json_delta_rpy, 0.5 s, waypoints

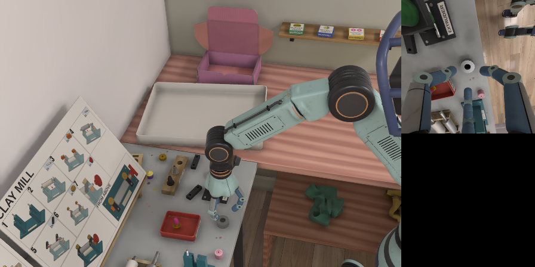R 463 198 75, 1 0 -100, -87 50 -1, 51, tips 0 -33 147, 29 17 146, -29 17 147. Base. Camera -33 1001 1196, 42 -62 -66, -86 -51 -7

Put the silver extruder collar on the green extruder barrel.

{"arm": {"position": {"x": 0.5, "y": 1.0, "z": -59.3}, "rotation": {"roll": 0.0, "pitch": 0.0, "yaw": 0.3}, "thumb": {"thumb_x": 0.0, "thumb_y": 0.4, "thumb_z": 0.0}, "index": {"index_x": -0.5, "index_y": -0.4, "index_z": -0.1}, "middle": {"middle_x": 0.3, "middle_y": 0.0, "middle_z": -0.1}}}
